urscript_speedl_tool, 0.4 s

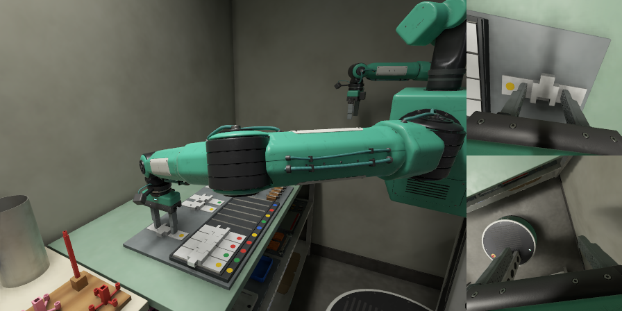R 591 198 1212, 0 100 0, 61 0 79, 110. L -227 431 648, 0 100 0, -89 0 46, 57. Base. Camera 465, -1 30 95, 100 4 0

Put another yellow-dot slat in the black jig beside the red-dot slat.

speedl(in_tool([0.000, 0.000, 0.000, 0.00, 0.00, 0.00]), a=5) # right
rq_move(0) # right
speedl(in_tool([-0.002, 0.001, 0.005, -0.02, 0.01, 0.00]), a=5) # left
rq_move(183) # left
set_base([0.000, 0.000, 0.000])
